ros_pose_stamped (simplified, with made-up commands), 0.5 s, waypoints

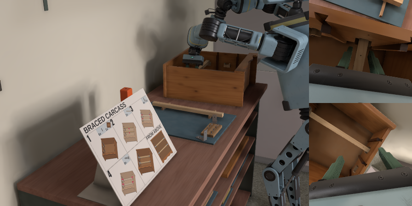R 583 -15 302, 31 15 -94, 86 -47 21, 90. L 532 271 126, -13 42 -90, 96 29 0, 41. Base. Camera -621 1917 750, 61 -70 -36, -76 -65 -2
right_pose: {position: {x: 0.5832, y: -0.0149, z: 0.3016}, orientation: {x: 0.840, y: 0.513, z: 0.175, w: 0.018}}
right_gripper: {position: 0.0900}
left_pose: {position: {x: 0.5323, y: 0.2713, z: 0.1263}, orientation: {x: -0.581, y: -0.782, z: -0.134, w: 0.181}}
left_gripper: {position: 0.0405}
base: {forward: 0.0000, left: 0.0000, turn_left: 0.000}

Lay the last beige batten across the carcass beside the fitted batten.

left_pose: {position: {x: 0.5330, y: 0.2829, z: 0.2014}, orientation: {x: -0.606, y: -0.765, z: -0.134, w: 0.174}}
base: {forward: 0.0000, left: 0.0001, turn_left: 0.000}
